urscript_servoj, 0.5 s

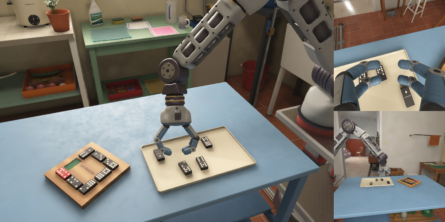R joints 12 37 102 49 50 -33, 890 27 79, 15 56 -82, 97 -24 2, 34, tips 18 -25 131, 18 25 131, -18 25 131, -18 -25 131. Torso joints 367. Base. Camera 1101 560 644, -26 -78 -57, -95 32 -1
servoj([0.2009, 0.6488, 1.7739, 0.8488, 0.8745, -0.5744])
rq_move(187)
set_thumb([0.018, -0.025, 0.131])
set_index([0.018, 0.025, 0.131])
set_middle([-0.018, 0.025, 0.131])
set_ring([-0.018, -0.025, 0.131])
set_torso([0.367])
set_base([0.000, 0.000, 0.0000])

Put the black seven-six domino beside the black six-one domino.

servoj([0.2873, 0.6808, 1.9402, 0.9734, 1.0519, -0.9807])
set_index([0.018, 0.025, 0.130])
set_base([0.000, 0.000, 0.0001])
